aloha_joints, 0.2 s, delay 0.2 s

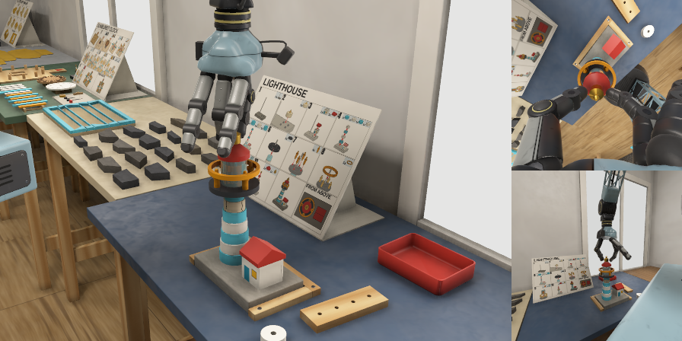R joints 43 15 9 127 -3 38 131, 464 -275 280, 1 1 -100, -96 -29 -1, 32, tips 0 -28 175, 30 125 157, 0 27 178, -30 124 157. Torso joints 569. Camera -281 -840 576, 76 53 -37, 57 -82 0
[0.742, 0.259, 0.154, 2.214, -0.044, 0.672, 2.293, 0.21, 0.000, -0.028, 0.175, 0.030, 0.125, 0.157, 0.000, 0.027, 0.178, -0.030, 0.124, 0.157, 0.569]

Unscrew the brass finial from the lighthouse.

[0.645, 0.255, 0.048, 2.217, -0.007, 0.666, 2.728, 0.16, 0.000, -0.024, 0.175, 0.030, 0.125, 0.157, 0.000, 0.023, 0.178, -0.030, 0.124, 0.157, 0.569]
